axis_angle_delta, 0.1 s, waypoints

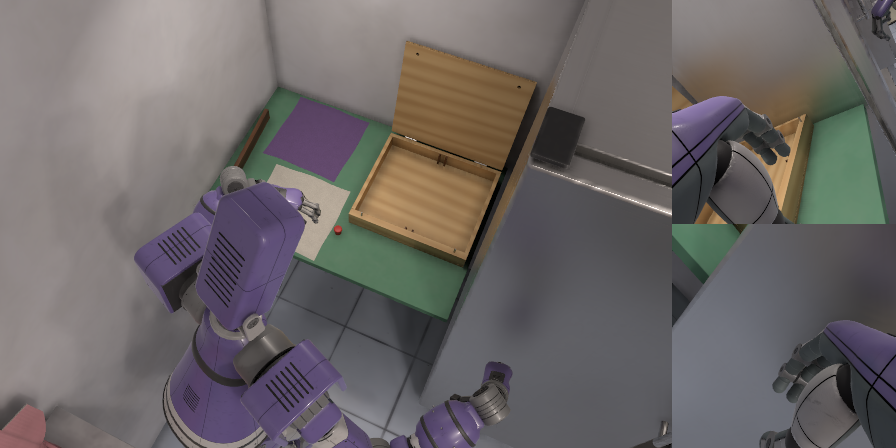R 449 -424 111, 9 -20 -98, 87 50 -2, 36, tips 15 21 124, 24 72 125, 6 72 125, -10 41 66. L 368 231 224, 22 -25 -94, -67 66 -34, 69, tips 15 -5 124, 23 -89 125, 6 -89 125, -10 -40 66. Base. Camera -81 -459 1687, 31 37 -88, 75 -67 -2

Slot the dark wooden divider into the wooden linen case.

right position: -2.0 5.3 1.0; rotation: 0.91 -0.10 -0.39 1.1; thumb: 0.0 0.0 0.0; index: 0.0 0.0 0.0; middle: 0.0 0.1 0.0; ring: 0.0 -0.1 0.1
left position: 0.0 0.0 0.1; rotation: -0.52 -0.81 -0.27 0.1; gripper: 6.9; thumb: 0.0 0.0 0.0; index: 0.0 0.0 0.0; middle: 0.0 0.0 0.1; ring: 0.0 0.0 -0.1
base: 0.0 0.0 0.0
